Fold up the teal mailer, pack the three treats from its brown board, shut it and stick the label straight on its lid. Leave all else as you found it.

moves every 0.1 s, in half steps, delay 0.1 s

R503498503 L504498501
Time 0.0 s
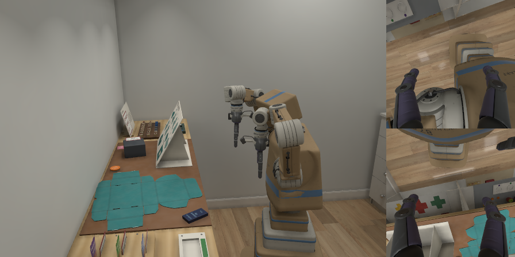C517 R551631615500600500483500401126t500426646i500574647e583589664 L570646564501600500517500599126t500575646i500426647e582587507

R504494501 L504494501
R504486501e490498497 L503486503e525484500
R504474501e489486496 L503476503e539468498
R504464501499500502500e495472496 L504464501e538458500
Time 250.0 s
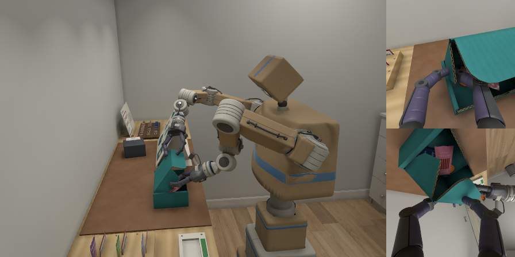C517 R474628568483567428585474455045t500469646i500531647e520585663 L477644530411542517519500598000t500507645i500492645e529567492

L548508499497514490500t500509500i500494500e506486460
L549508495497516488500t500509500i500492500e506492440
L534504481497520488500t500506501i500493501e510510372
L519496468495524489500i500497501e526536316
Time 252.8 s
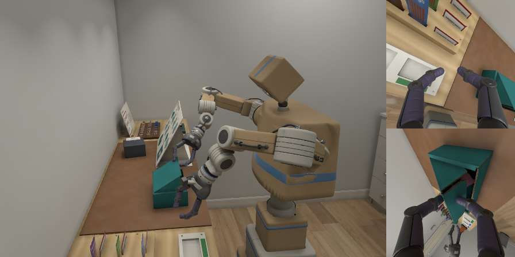C517 R481641571443562446575566496023t500479645i500519645e521585663 L486640470444582505442456569026t500522646i500479646e561569428

R514524505512492517500i500497500 L495504443518436498500
R512518503504500500500t500502500i500499500 L495504445518438500500
R512514501497506486500 L495504443518438502500
R510508499492510477500t500502500i500501500 L495504445516438504500
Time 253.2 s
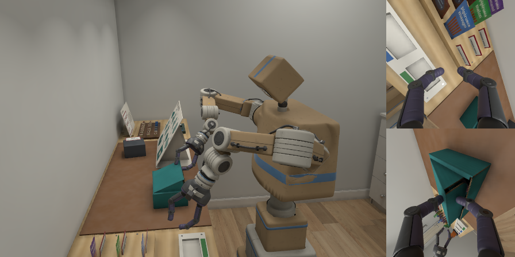C517 R483646572440561448570571502025t500478646i500519646e519587662 L484642457446584491418450527026t500522646i500479646e560570428

R508504497491514471500t500502499 L495504443516438506500
R508504497491516467500t500502500 L493504443515436508500e487500507
R508504497491516467500t500499500i500504501 L495506443515438511500e485500509
R508506497493516469500 L495504445513442513500
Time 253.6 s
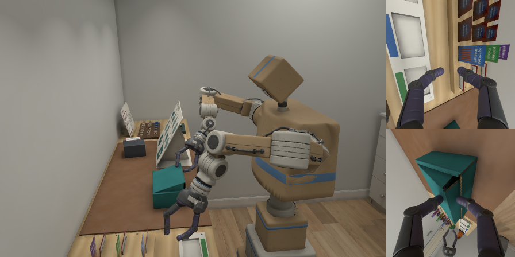C517 R484647571447568449582557491026t500477646i500519646e519585660 L482643445450584479417447487026t500522646i500479646e559571429

R506502499496512480500 L499502466509462509500
L501498490
hold
R502498502500500500500 L502496502500500500500
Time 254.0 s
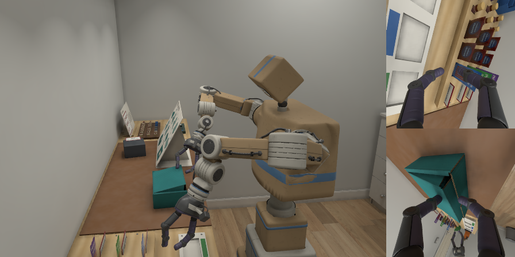C517 R485648571454574451588543482031t500475646i500523647e518583658 L481644437452583471427444461026t500522646i500479646e558572429

R504500502498502496500t500502499 L502498496502492502500
R504502502499506490500 L501500486504480504500
R504506502498510482500t500503499 L499498486502482504500
R504508500495516473500
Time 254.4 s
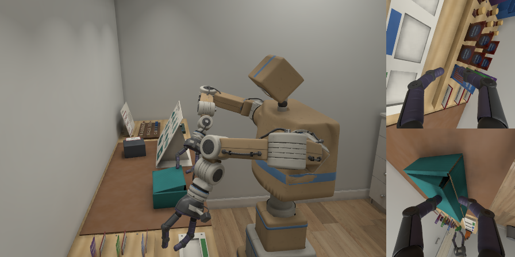C517 R486649571456575452589540480032t500475646i500523647e518583658 L481645435453582468431443455026t500522646i500479646e557572430

R506512499495520469500t500503500
R506514499495520469500t500504500
R504508498496514478500
R502502500
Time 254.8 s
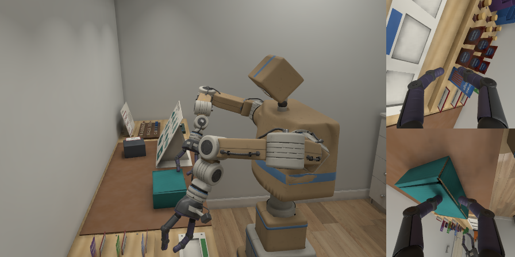C517 R486651571466582454592520467030t500476646i500523647e517583656 L481645434453582467433443453026t500522646i500479646e557572430

R502500502498502498500
hold
R504500500500500500500
Rt500501499
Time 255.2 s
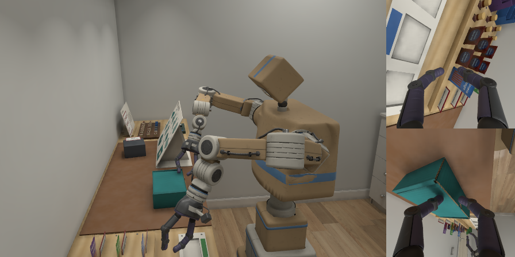C517 R486652570468583454592515464029t500478646i500523647e517584655 L481645434453582467433443453026t500522646i500479646e557572430

hold
R502498502 L504496504
hold
Rt500500501 L502496502
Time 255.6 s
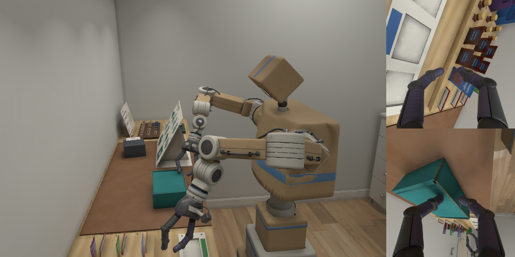C517 R487652570468583454592515464029t500478645i500523647e517584655 L481645435453582467433443453026t500522646i500479646e557572430

hold
Rt500499501
R502494502t500508500i500492500
R506478505t500502499i500497499
R512460505500504498500t500510496i500485495
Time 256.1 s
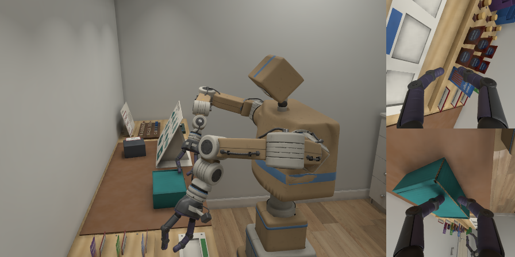C517 R487651571468583454592515464021t500482646i500520647e517584655 L481645435453582467433443453026t500522646i500479646e557572430

R524454504501516494500t500519492i500472487
R534458501499528488500t500502501i500498501
R540464498499534486500t500497504i500505505
R545468496500538484500t500496502i500505503e504452460
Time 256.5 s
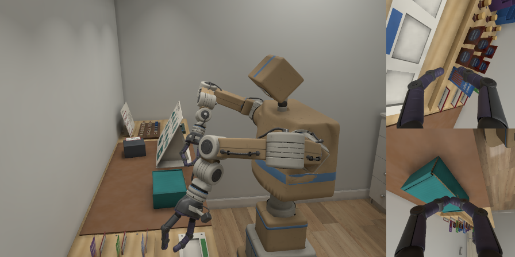C517 R493642571467585459585509448005t500489645i500510645e518574652 L481644435453582467433443453026t500522646i500479646e557572430

R545470494500540482500t500498501i500503502e506450458
R539474496500536484500t500506498i500492497
R524484500499522492500t500515493i500479489
Rt500499501i500502501
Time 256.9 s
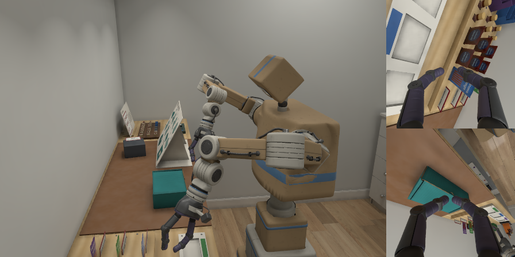C517 R500637570466588467571501430000t500491644i500507644e520567646 L481645434453582467433443453026t500522646i500479646e556572430

R502498502t500496502i500506503 L502496504
Rt500496502
hold
Ri500501501
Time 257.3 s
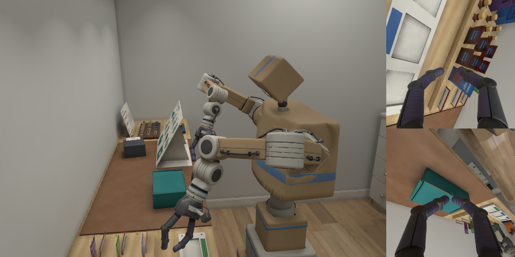C517 R500637570466588467570500429005t500489646i500510646e520566645 L481645435453582467433443453026t500522646i500479646e556572430

R504498502
R504498504
hold
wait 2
R502492502e494506499 L502490502
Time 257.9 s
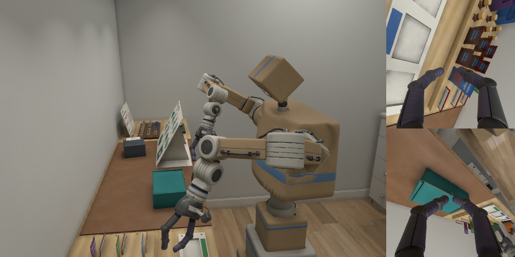C517 R500637570466588467570500429006t500488646i500511647e520566645 L481645435453582467433443453026t500522646i500479646e556572430

R502480502e488506499 L502478502e495508493
R502464502e486498497 L502462502e493506489
R504452502e488488497 L504452500e493494491
R504442502e490478495 L502440502e492484495
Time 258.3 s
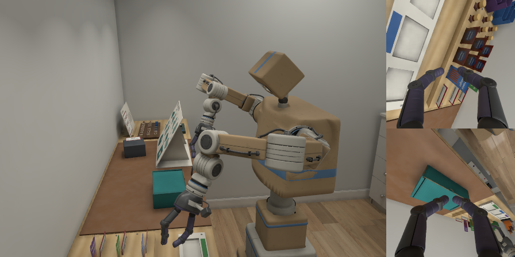C517 R500632570466588467570500429006t500488646i500511647e518566645 L481639435453582467433443453026t500522646i500479646e556572429

R502446502e492474495 L504444502e492480497
R502452502e494474495 L502450502e494470501
R502456502e494476495 L502456504e496464504
R504462502e494478495 L502460504e496464504
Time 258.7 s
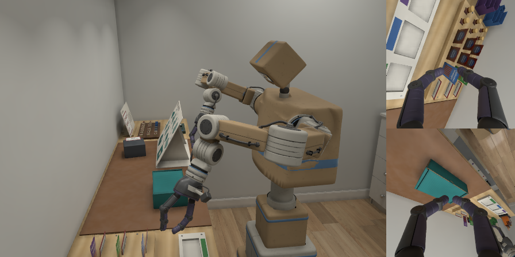C517 R500619570466588467571500429006t500488646i500511647e517558644 L481627435453582467433443453026t500522646i500479646e556565428

R502460502500500500500e496472498 L502458502e496464502
R502462502e498468500 L502460502e496462502
R502472502e498474500 L504472502e496468502
hold
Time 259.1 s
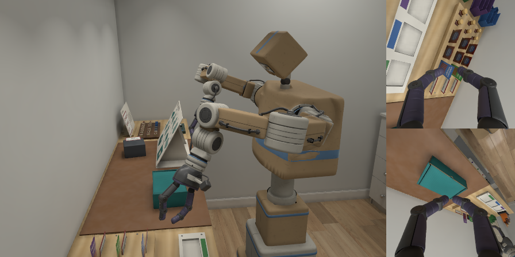C517 R500612570466588467571500429006t500488646i500511647e516552644 L481620434453582467433443453026t500522646i500479646e556557428

hold
hold
hold
hold
B500499499
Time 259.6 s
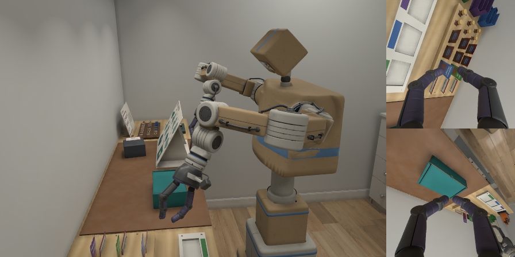C517 R500612570466588467571500429006t500488646i500511647e516552644 L481620434453582467433443453026t500522646i500479646e556557428

B500493495
L502496504 B501483488
B502471480
B502459472
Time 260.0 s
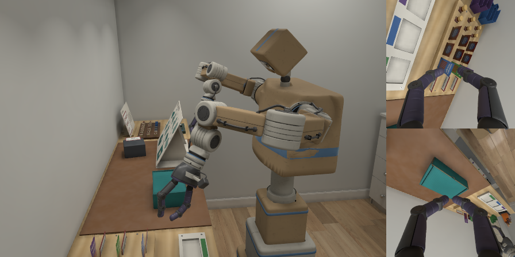C517 R500612576465588468569501427006t500488646i500511647e518552654 L478620441452582468432443454026t500522646i500479646e550557436

B502450466
B502443460
B502439457
B502437456
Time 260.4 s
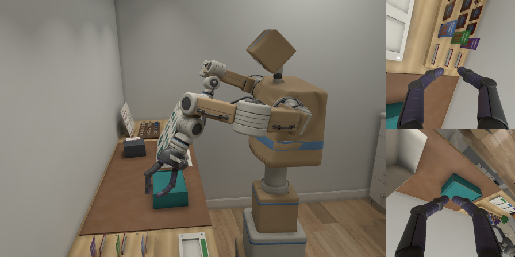C517 R500612606463588471562500421006t500488646i500511647e525552678 L465619473450582473428443461026t500522646i500479646e538557458

B502434454
B501435454
R505498505 B501441458
B502446463
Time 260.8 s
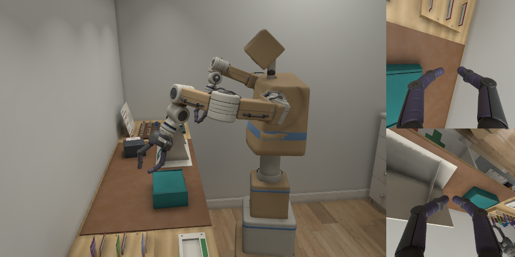C517 R505612646459588476551500414006t500488646i500511647e539552713 L452620519446582479423443471026t500522646i500479646e523557493

B502454469
B501465475
B501476483
B501488491
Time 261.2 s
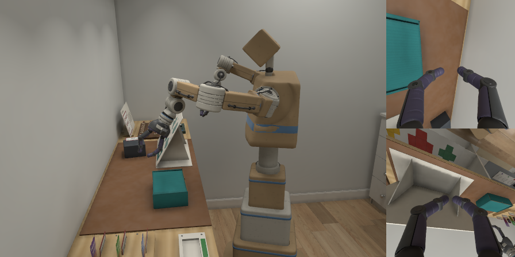C517 R512612675457588480542500409006t500488646i500511647e552552737 L448619554445582485421443479026t500522646i500479646e515557521

B502494496
B505490493
B509479485
B513468477
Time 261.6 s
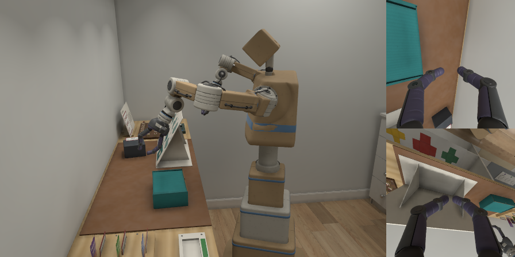C517 R514612681457588483539501408006t500488646i500511647e556552747 L445620562444582487420443481026t500522646i500479646e511557532

B517459471
B521451466
B522446462
B523442459
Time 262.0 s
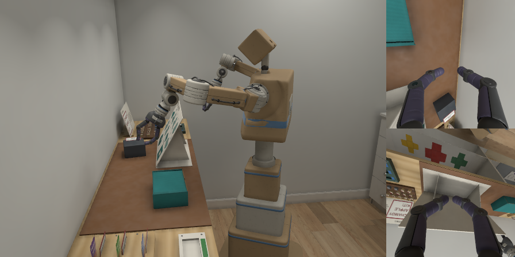C517 R516612707455588485531500405006t500488646i500511647e564552766 L439619594443582491419443488026t500522646i500479646e502557555

B525438456
B525440457
B523443460
B522446462
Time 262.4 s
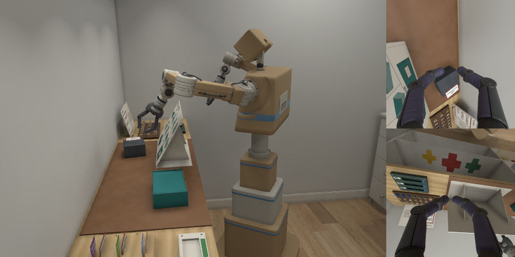C517 R525612749454588492518500402006t500488646i500511647e582552803 L433619648443582499418443499026t500522646i500479646e489557604

B520452466
B516461472
B512470479
B508481486
